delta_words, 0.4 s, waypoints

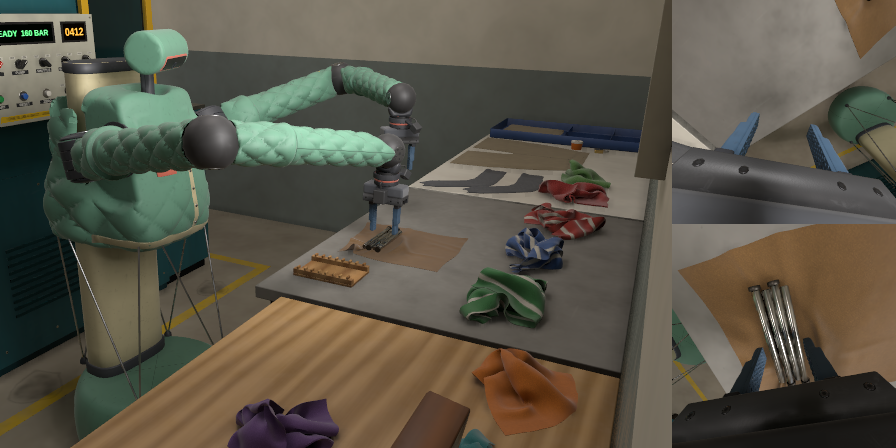R 138 554 1611, -1 100 0, 88 0 -47, 53. L 199 459 1921, 0 100 1, -97 0 -26, 67. Base. Camera 1393, 1 32 95, 100 -2 0

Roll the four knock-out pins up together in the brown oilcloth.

R left 6 up 4 near 4 tipaway 0 close 5 L left 30 down 22 near 72 cw 15 close 13
